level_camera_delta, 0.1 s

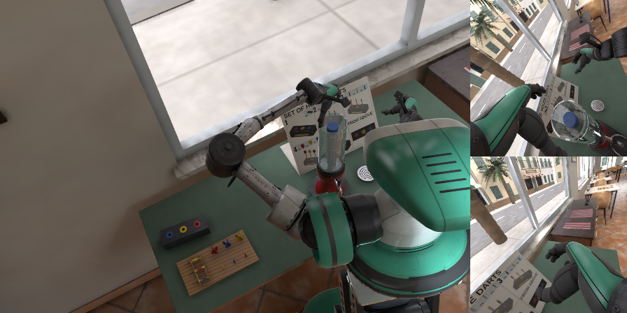R 408 1198 1083, -44 64 63, 82 0 57, 63, tips 15 8 124, 24 85 126, 7 86 125, -10 40 66, -22 39 59. L 155 1046 956, 3 100 5, -51 6 -86, 96, tips 16 22 118, 21 -116 118, 4 -116 120, -13 -117 116, -27 -110 98. Base. Camera 2325, -12 79 60, 99 15 0

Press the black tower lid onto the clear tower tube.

R499499500500500500501t500500500m500500500r500500500l501501499 L467521498505482495500t500500500i500500500m500500500r500500500l499497498
